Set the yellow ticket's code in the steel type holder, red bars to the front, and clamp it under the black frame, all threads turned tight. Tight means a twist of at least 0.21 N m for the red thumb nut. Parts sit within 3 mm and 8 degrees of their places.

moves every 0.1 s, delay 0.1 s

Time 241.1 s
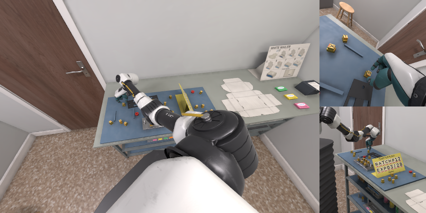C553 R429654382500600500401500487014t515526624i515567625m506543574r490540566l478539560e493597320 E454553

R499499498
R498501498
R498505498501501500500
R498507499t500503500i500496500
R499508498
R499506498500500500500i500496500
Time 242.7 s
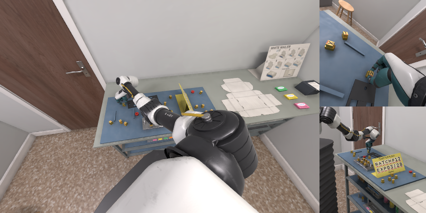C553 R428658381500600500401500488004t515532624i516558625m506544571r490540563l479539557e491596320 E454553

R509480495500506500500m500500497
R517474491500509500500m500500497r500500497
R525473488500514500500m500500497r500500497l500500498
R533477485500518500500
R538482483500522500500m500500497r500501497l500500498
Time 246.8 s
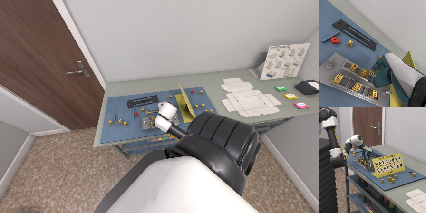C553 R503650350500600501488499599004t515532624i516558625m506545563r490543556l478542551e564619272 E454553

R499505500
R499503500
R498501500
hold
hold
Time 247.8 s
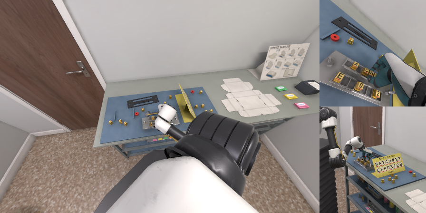C553 R503653350500600501488499599005t515532624i516559625m506545563r490543556l478542551e563619270 E454553

Rt500497500i500503500
R499499500t500495500i500505500
R498496500
R498492500t500498500i499504500m500499503r500498502l500499502
R499485501i499503500m500500504r500499504l500499503
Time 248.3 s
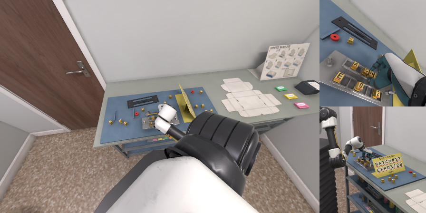C553 R503653351500600501488499599012t515527624i516564625m506545563r490543556l478542551e563619271 E454553

R500480504499500500500i499503500m500499508r500497505l501498506
R503480515498501499500t500499500r500499506l500500504
R506485527496503497500m500501504r500500504l500500502
R513491542495506495500m500500502r500500504l500500502
R519492551495508495500m500500502r500500502
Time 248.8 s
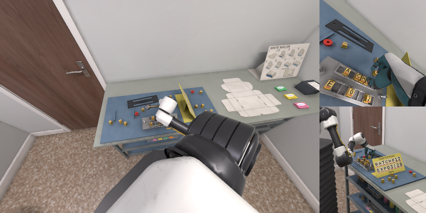C553 R505646358502600498490502599014t515526624i515567625m507544571r490541563l478540556e567615282 E454553

R526489555496511495500m500500502r500500502
R529483554497513495500m500500502l501500502
R531477552498514495500r500500501
R531471549499515496500m500500502
R532466545500515497500l500499501
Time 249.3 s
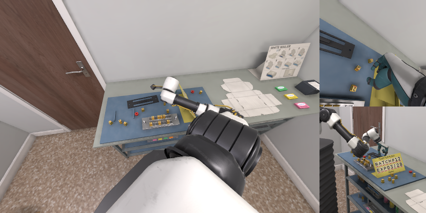C553 R517641380508599491508508599014t515526624i515567625m507544573r490540565l479540559e574598309 E454553

R533464541500516497500
R537465535499515496500
R541469530499515495500
R544478529501515496500
R545490530503516498500
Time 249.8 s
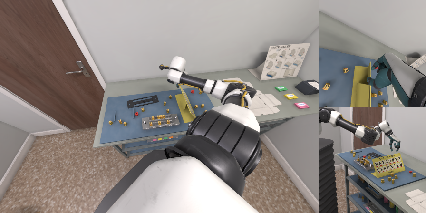C553 R536624400512598487536508593014t515526624i515567625m507544574r490540566l478539560e579575324 E454553

R546502532504516500500
R547511532505515501500
R549519528505515500500
R550524523505515499500
R550529516504515499500
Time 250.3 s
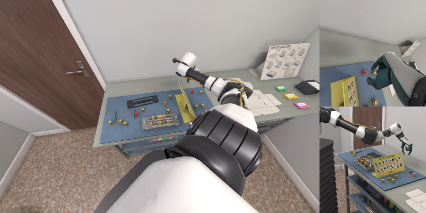C553 R559628416508599490559503581014t515526624i515567625m507544574r490540566l478539560e576576325 E454553

R550533509502514498500
R547537501500513497500
R544540495499511497500
R534538490498509497500
R526533488498507497500
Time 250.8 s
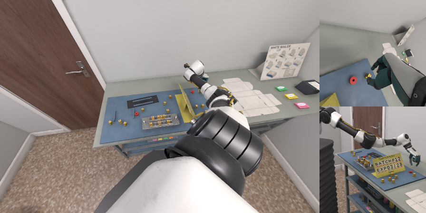C553 R583645419508599489575501566014t515526624i515567625m507544574r490540566l478539560e567586325 E454553

R514523489498504497500
R508514492499502498500
R503506495
hold
hold
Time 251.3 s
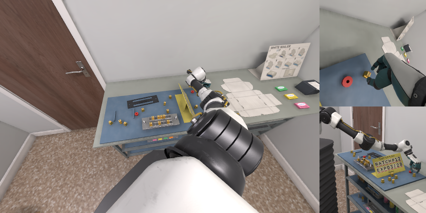C553 R589654416510599486579500562014t515526624i515567625m507544574r490540566l478539560e562590326 E454553

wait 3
R499497497
R500496496
R500496496
hold
hold
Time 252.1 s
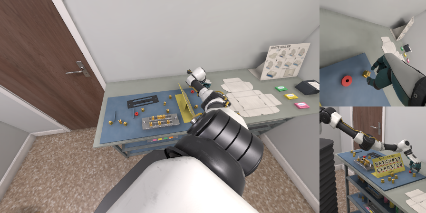C553 R589654415510599486579500562014t515526624i515567625m507544574r490540566l478539560e563590325 E454553

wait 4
R500499498
R501501499500499499500
R500504499
R499507498500498500500t500504500i500495500
R499508498500499500500
R500506497i501495500
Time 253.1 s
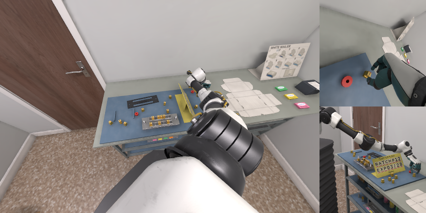C553 R589656416511598486578500563014t515527624i515567625m507544574r490540566l478539560e561591326 E454553

R499503498t500503500i501495500
R499501498t500503500i501495500
Ri500495500
Rt500499500i500499499
Rt500504499i500495498m500500499r500500499l500500499
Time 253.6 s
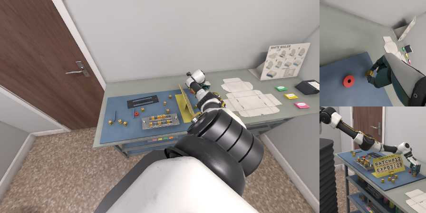C553 R590658416511598486577500563006t515531624i516560626m507544574r490540566l478539560e558592326 E454553

Rt501510497i502491496m500500497r500500497l501500497
Rt501513496i502489496
Rm500500497r500500497l501501497
R498493499m500500497r500500497l501501497
R496486501499500501500t501511497m500500497
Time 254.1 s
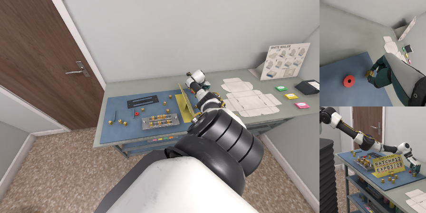C553 R590659416511598486577500563004t515532624i516558625m507544572r490540563l479539557e558592326 E454553

R492474503498501502500m500500497r500500497l500500498
R488463505497501503500m500500497r500500497l500500498
R484450506496501505500
R482442505494500506500m500500497r500501498l500501498
R480436503493499507500
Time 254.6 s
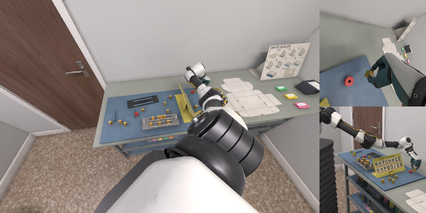C553 R585647418507598482578505562004t515532624i516558625m507544567r490540559l479540553e560587329 E454553

R479435499492498507500m500500497
R480436495491495508500r499501499l500501499
R481442491490492507500
R480453488490487506500
R479465487490482506500m500501499r500501499
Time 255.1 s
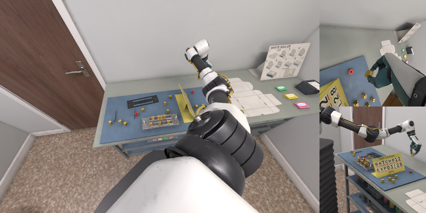C553 R576618418497595470573523565004t515532624i516558625m507544564r490541557l478541551e562575334 E454553

R477480486489476505500
R476491486489471504500
R474500486489467504500
R475503486490465504500
R475505485490464504500
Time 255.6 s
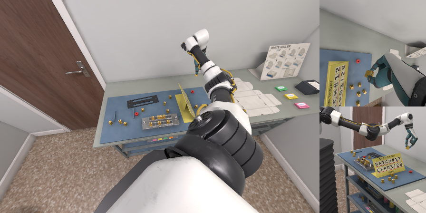C553 R565609412507588454540540582005t515532624i516558625m507545563r490542556l478542551e564572335 E454553

R476506484491464503500
R476506483491464504500
R477506482491464504500
R477506482491464504500
R478507481491464504500
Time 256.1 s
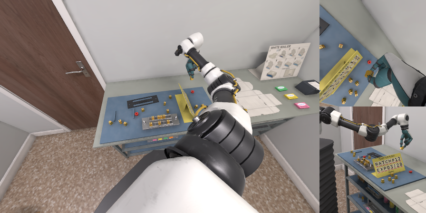C553 R555612405531582452486554583005t515532624i516558625m507545563r490542556l478542551e567573333 E454553

R478508481491464504500
R479507480492464505500
R479507479492464505500
R480506479493464505500
R480508478492464506500
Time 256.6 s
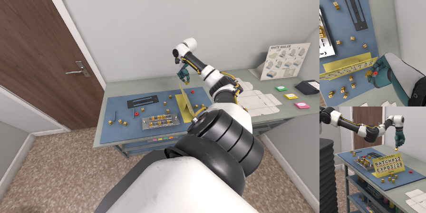C553 R545616397552579466440562551005t515532624i516558625m507545563r490542556l478542551e569574331 E454553

R481508478492464506500
R481507477492465507500
R481507476493465507500
R481507475493464508500
R481508474493465509500t502512497i501490497r500501499
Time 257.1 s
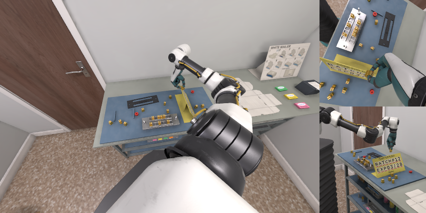C553 R536621388557581490418558499005t515532624i516558625m507545563r490542556l478542551e571575329 E454553

R481507473492465509500
R481507473492466509500
R482507471492466510500
R482507470493466511500
R483506468493466512500
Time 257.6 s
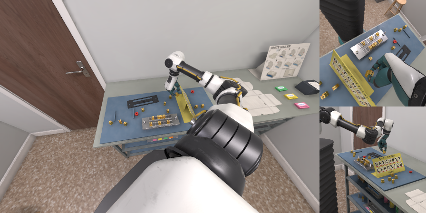C553 R528625378547588508425544451004t515533624i516559625m507545563r490543556l478542551e573576328 E454553

R483506467492467513500
R483505466491467513500
R483504465491468513500
R484504463491468514500
R486503462491469514500
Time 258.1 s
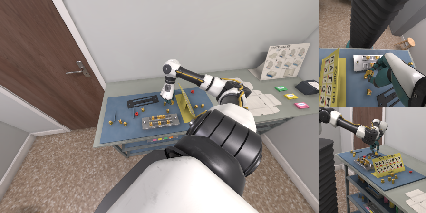C553 R518629361517597515462521410004t516533624i516559625m507545563r490543556l478542551e575576326 E454553

R487503462491471515500
R488505464491473514500
R491509470492478512500
R492514476494483510500
R495521484496489507500
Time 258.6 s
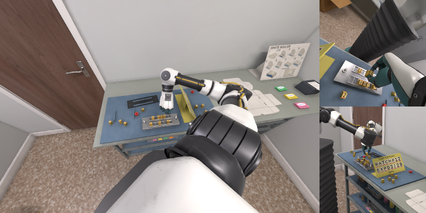C553 R512632345491600505501505400004t516533624i516559625m507545563r490543556l478542551e576578324 E454553

R497525490497494504500
R498526495
R498523497500499500500
R499517499
R499510499
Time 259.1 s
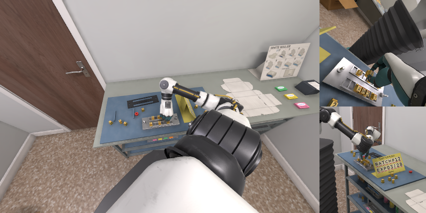C553 R510644339482598497515500401004t516533624i516559625m507545563r490543556l478542551e573592317 E454553

R500504499t501510497i502488496
hold
hold
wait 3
R499499500
R499499501
